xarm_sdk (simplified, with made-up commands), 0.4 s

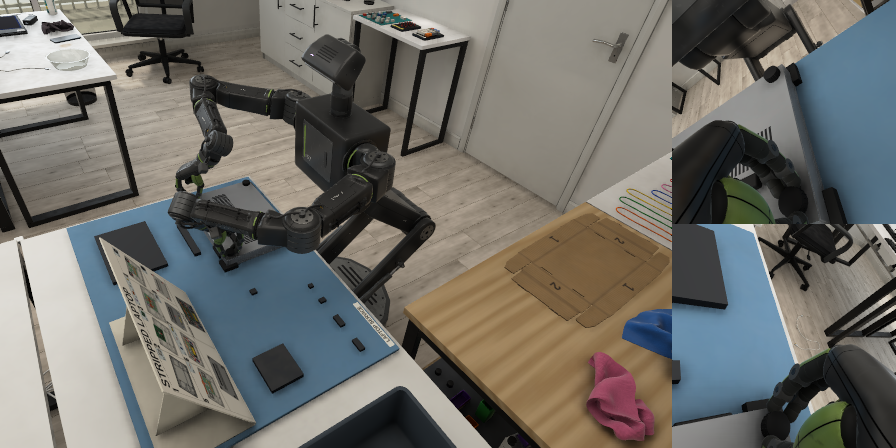R 449 -189 58, 0 1 -100, 77 -64 0, 17, tips 15 30 124, 24 62 125, 6 63 125, -10 41 57, -22 41 51. L 448 103 57, 0 -1 -100, 98 19 0, 18, tips 16 -29 124, 24 -62 125, 6 -62 125, -10 -41 57, -22 -41 51. Base. Camera 782 1019 954, -47 -61 -64, -83 56 7
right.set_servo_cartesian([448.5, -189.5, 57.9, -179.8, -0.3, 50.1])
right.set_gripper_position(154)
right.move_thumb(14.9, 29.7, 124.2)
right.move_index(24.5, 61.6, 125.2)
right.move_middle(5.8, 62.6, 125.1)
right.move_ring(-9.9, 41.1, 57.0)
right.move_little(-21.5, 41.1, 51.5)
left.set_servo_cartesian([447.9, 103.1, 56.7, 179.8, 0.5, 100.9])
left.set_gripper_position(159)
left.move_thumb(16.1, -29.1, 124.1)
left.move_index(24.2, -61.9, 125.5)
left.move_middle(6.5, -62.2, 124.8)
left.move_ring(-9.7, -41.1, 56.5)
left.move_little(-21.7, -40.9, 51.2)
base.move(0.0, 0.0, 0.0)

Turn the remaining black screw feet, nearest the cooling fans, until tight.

right.set_servo_cartesian([448.1, -189.9, 58.7, -179.6, 0.1, 46.1])
right.set_gripper_position(22)
right.move_thumb(16.7, 41.5, 121.1)
right.move_index(22.9, 54.3, 122.8)
right.move_middle(6.0, 56.2, 122.9)
right.move_ring(-9.9, 41.7, 56.5)
right.move_little(-21.3, 41.5, 50.9)
left.set_servo_cartesian([447.6, 103.4, 57.3, 179.7, -0.1, 97.3])
left.set_gripper_position(30)
left.move_thumb(15.3, -41.5, 121.0)
left.move_index(22.9, -55.5, 123.5)
left.move_middle(6.3, -57.9, 123.0)
left.move_ring(-10.2, -42.9, 56.0)
left.move_little(-21.4, -41.3, 50.8)
base.move(-0.1, 0.0, 0.0)
